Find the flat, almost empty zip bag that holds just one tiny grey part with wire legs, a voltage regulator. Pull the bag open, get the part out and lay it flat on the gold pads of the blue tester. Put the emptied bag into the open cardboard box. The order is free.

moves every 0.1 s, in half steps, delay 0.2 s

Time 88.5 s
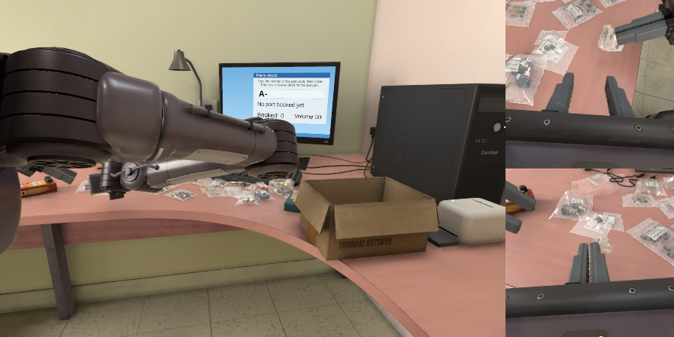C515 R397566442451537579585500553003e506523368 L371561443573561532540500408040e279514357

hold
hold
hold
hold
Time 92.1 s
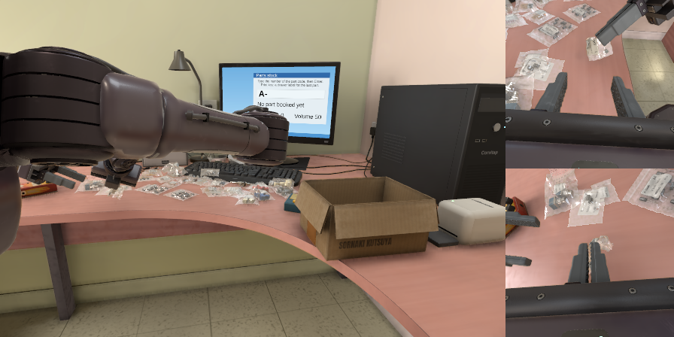C515 R398567444453566558587544520003e502519374 L374565445591541506507499400056e287518365

R502498498468514515500 L504506500501516488500
R500498498468512515500 L504502500501510492500
R500498498468512513500
R500496498468512513500
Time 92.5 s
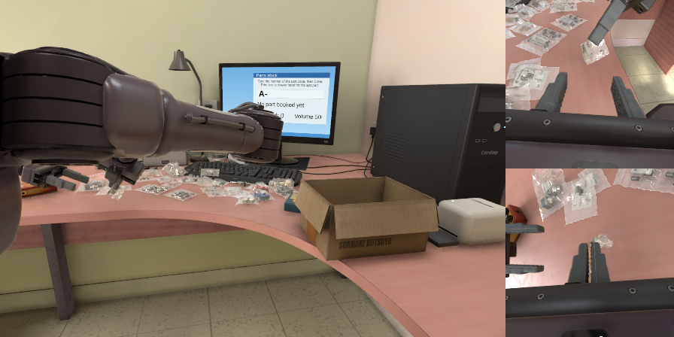C515 R398567444451574545583555499003e499518377 L375566446594534497497500400056e293518370

R500496498468512515500
R500498500468512515500
R500498500470512513500 L500500498
R500496498483508508500
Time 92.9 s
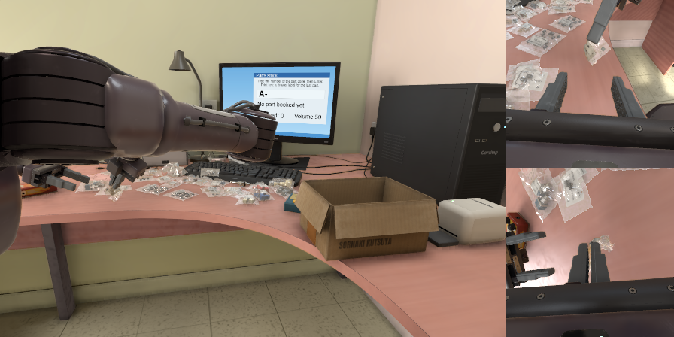C515 R398567444447578532577561480003e496518379 L375566445594534497497500400056e293518370

hold
R500498498500500500500
hold
hold
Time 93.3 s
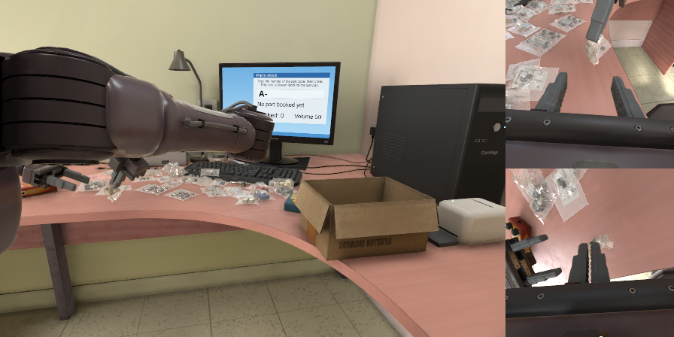C515 R398566444445579528574561472003e495518380 L375566445594534497497500400056e293518370

R500500498
hold
hold
hold
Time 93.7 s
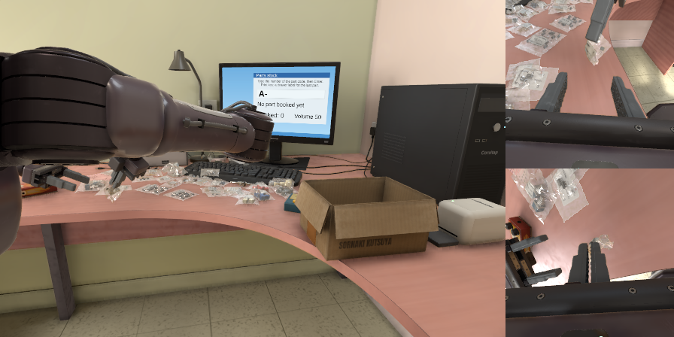C515 R398567444445579528574561472003e495518380 L375566445594534497497500400056e293518370

hold
hold
hold
hold
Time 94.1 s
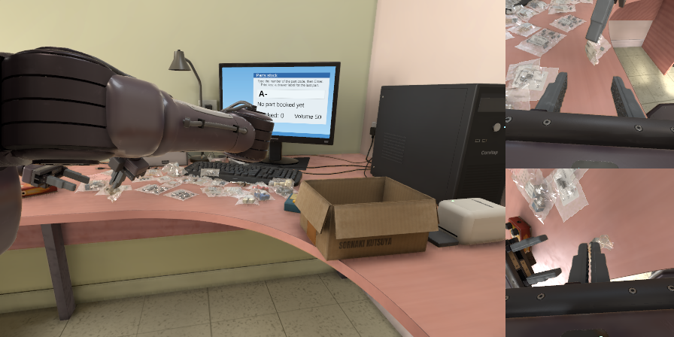C515 R398567444445579528574561472003e495518380 L375566445594534497497500400056e293518370

hold
hold
hold
hold
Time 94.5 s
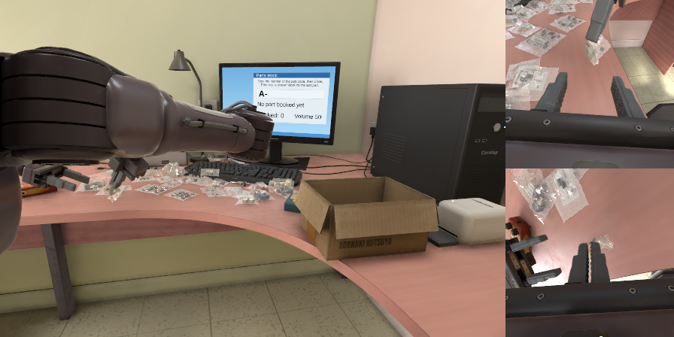C515 R398567444445579528574561472003e495518380 L375566445594534497497500400056e293518370

hold
hold
hold
hold
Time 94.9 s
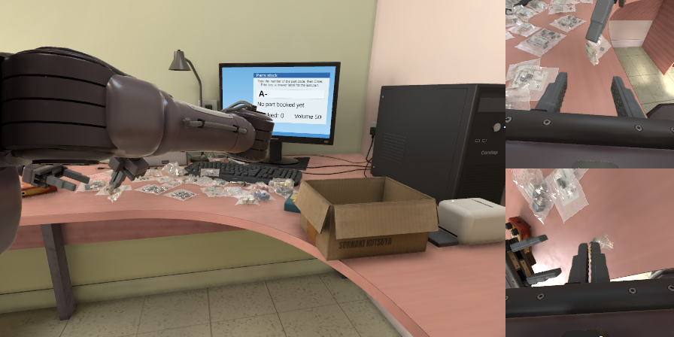C515 R398567444445579528574561472003e495518380 L375566445594534497497500400056e293518370

hold
hold
hold
hold
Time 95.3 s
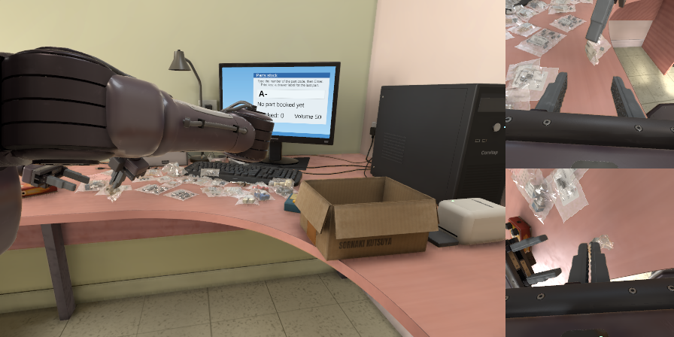C515 R398567444445579528574561472003e495518380 L375566445594534497497500400056e293518370

hold
hold
hold
hold
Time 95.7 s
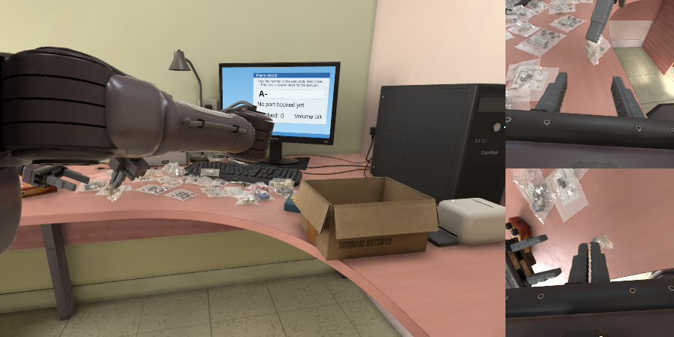C515 R398567444445579528574561472003e495518380 L375566445594534497497500400056e293518370

hold
hold
hold
hold
